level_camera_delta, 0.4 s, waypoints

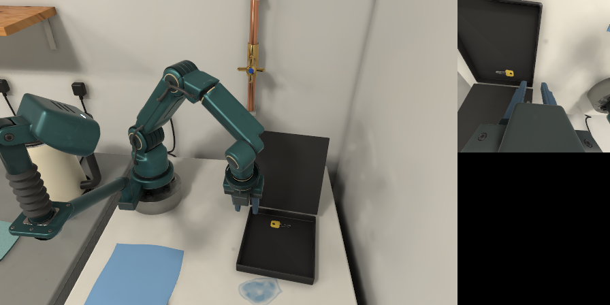R 41 574 595, 9 93 37, -98 1 22, 31. Camera 1497, 0 57 82, 100 0 0

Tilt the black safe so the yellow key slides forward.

R504520504500500501500
